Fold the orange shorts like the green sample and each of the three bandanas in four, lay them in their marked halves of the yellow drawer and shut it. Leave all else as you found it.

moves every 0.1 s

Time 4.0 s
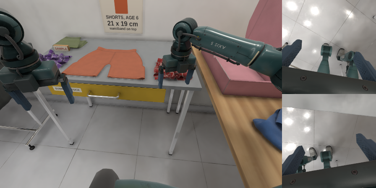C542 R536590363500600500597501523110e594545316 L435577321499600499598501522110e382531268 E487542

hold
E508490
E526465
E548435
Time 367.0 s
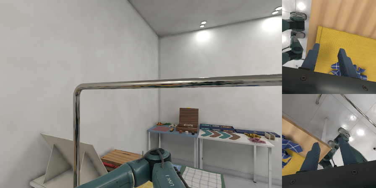C500 R453618319500600499591500542040e515556360 L401617216500600500410500543040e405554141 E435500

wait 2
E502502
E518513
E545534
E579559
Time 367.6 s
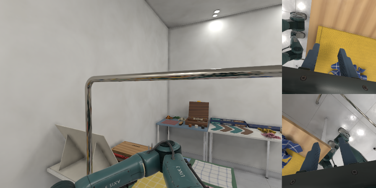C504 R462616323500600499595500532040e529555358 L400616226500600500415500552040e397552151 E441504

E611582
E634598
E645607
E644607
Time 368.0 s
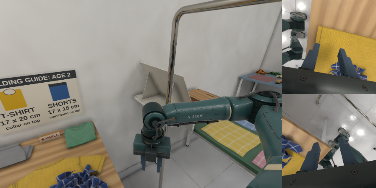C528 R518607330500600499597500477040e593546324 L414607280500600500455500589040e371543218 E473528

E631597
E607579
E573554
hold
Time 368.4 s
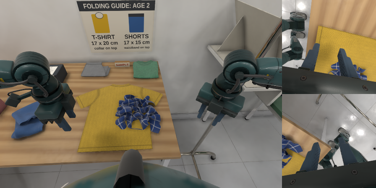C547 R560601315500600500578500438040e625539278 L445600315500600500498500600040e380536277 E498547

hold
hold
hold
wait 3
B499502503
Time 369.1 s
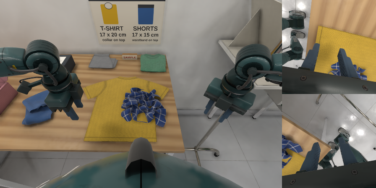C548 R563600314500600500576500435040e627539274 L448600317500600500501500600040e381536282 E500548

B497507512
B493514524
B490521536
B487527546
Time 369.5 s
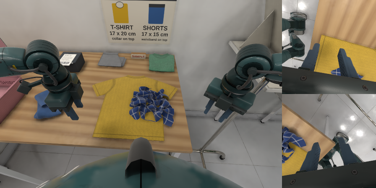C548 R563600314499600499576500435040e626539274 L448600317500600500501500600040e381536282 E500548

B484531552
B483533556
B483532556
B484531554
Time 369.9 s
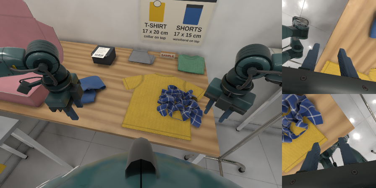C548 R563600314500600499576500435040e627539274 L448600317500600500501500600040e381536282 E500548

B486527547
B489522539
B492516527
B496509515
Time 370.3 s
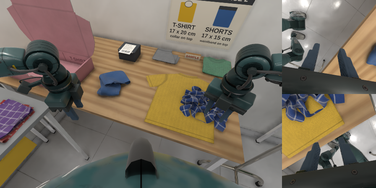C548 R563600314500600500576500435040e627539274 L448600317500600500501500600040e382536282 E500548

B499502506
B501499507
B501499515
B501500525
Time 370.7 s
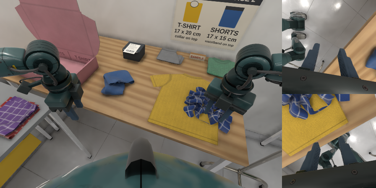C548 R563600314500600500576500435040e626539274 L448600317500600500501500600040e381536282 E500548

B502500534
B502501541
B502500549
B502500556
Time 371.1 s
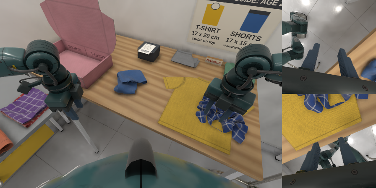C548 R563600314500600499576500435040e627539274 L448600317500600500501500600040e381536282 E500548

B503500562
B504500567
B504500572
B504500576
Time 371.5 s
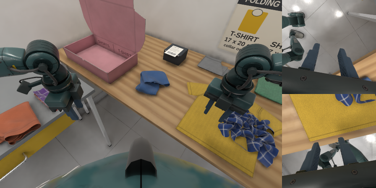C548 R563600314500600499576500435040e627539274 L448600317500600500501500600040e381536282 E500548

B504500580
B504500583
B504500584
B504500584
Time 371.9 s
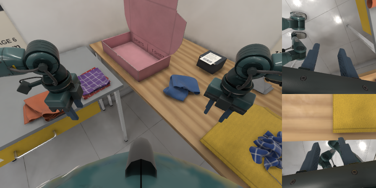C548 R563600314500600499576500435040e627539274 L448600317500600500501500600040e381536282 E500548

B504500584
B504500582
B504500581
B504500577
